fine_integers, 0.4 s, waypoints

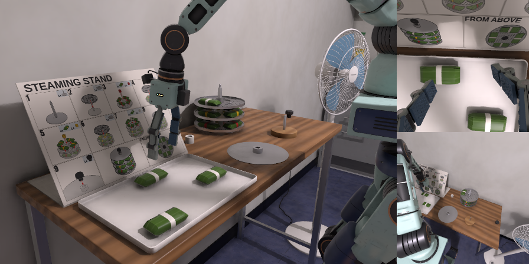R 515 329 86, 14 2 -99, 20 -98 1, 99. Base. Camera 11 917 379, 53 -79 -31, -83 -56 1
51536,32904,8574,-31099,-3071,-2210,9893,0,0,0

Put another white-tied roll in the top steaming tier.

51459,38306,6034,-31326,1068,-2766,9892,-4,-2,0
